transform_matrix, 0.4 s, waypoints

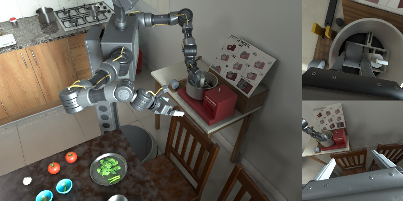R 356 -531 501, 68 44 -59, 58 -81 5, 110. L 559 131 180, 35 21 -91, 52 -85 0, 45. Base. Camera 296 -1383 1314, -4 74 -67, 100 4 -1
right matrix: 0.456 0.579 0.676 0.356 0.376 -0.814 0.444 -0.531 0.807 0.052 -0.588 0.501; gripper: 0.110
left matrix: 0.780 0.522 0.345 0.559 0.477 -0.853 0.213 0.131 0.405 -0.001 -0.914 0.180; gripper: 0.045
base: 0.000 0.000 0.000

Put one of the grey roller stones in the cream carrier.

right matrix: 0.455 0.579 0.676 0.355 0.376 -0.814 0.444 -0.531 0.807 0.052 -0.588 0.501
left matrix: 0.779 0.522 0.348 0.559 0.477 -0.853 0.213 0.130 0.408 0.000 -0.913 0.171; gripper: 0.035
